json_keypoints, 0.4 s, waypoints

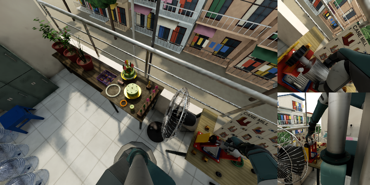R 385 551 179, 16 -27 -95, 14 96 -25, 45, tips 15 18 124, 20 76 125, 4 79 125. Base. Head 125 61. Camera -97 228 895, -28 40 -87, 82 57 0
{"arm": {"points": [365.9, 582.8, 292.6, 380.6, 519.3, 186.7, 389.7, 581.7, 170.5], "thumb": [15.2, 17.6, 124.1], "index": [20.1, 76.1, 125.2], "middle": [4.4, 79.3, 125.2]}, "base": [0.0, 0.0, 0.000], "head": [2.182, 1.064]}

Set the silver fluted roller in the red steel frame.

{"arm": {"points": [366.8, 583.9, 248.0, 380.9, 525.9, 140.9, 387.9, 573.8, 127.7], "thumb": [17.2, 55.6, 111.1], "index": [19.7, 49.0, 117.3], "middle": [4.2, 63.8, 121.2]}, "head": [2.180, 1.064]}
